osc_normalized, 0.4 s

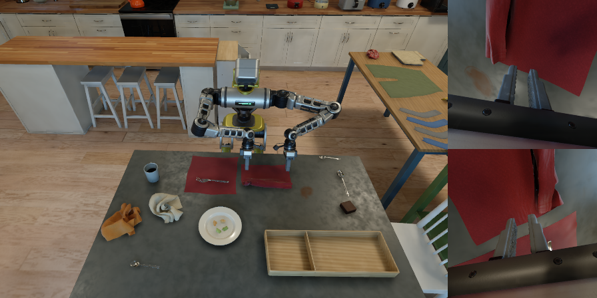R 359 28 58, 42 1 -91, 91 1 42, 18. L 354 270 59, 42 1 -91, -91 -1 -42, 18. Base. Camera 1450 -19 1210, -73 -6 -68, -7 100 -1

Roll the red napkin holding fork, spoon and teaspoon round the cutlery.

[-0.150, 0.043, 0.058, 0.000, 0.353, 0.001, 0.67, -0.156, -0.063, 0.057, 0.000, 0.343, -0.001, 0.68, 0.000, 0.000, 0.000]
